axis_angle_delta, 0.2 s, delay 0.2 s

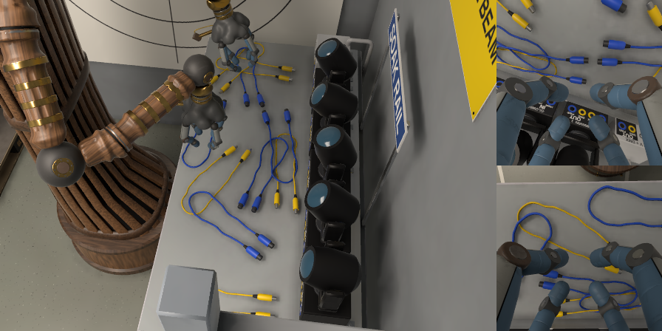R 486 -206 213, 0 0 -100, 71 71 0, 44, tips 0 -32 179, 32 0 179, 0 31 179, -32 0 179. L 563 97 255, 34 -10 -94, -83 44 -35, 43, tips 0 32 179, 31 0 178, 0 -31 178, -31 0 179. Base. Camera 719 -1101 1391, -6 56 -82, 99 13 2

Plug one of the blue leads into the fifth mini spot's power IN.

right position: 0.0 -0.1 0.0; gripper: 4.3; thumb: 0.0 0.0 0.0; index: 0.0 0.0 0.1; middle: 0.0 0.0 0.1; ring: 0.0 0.0 0.0
left position: 0.0 -0.1 0.0; gripper: 4.3; thumb: 0.0 0.0 0.0; index: 0.0 0.0 0.0; middle: 0.0 0.0 0.0; ring: -0.1 0.0 0.0
base: 4.6 -9.5 0.5
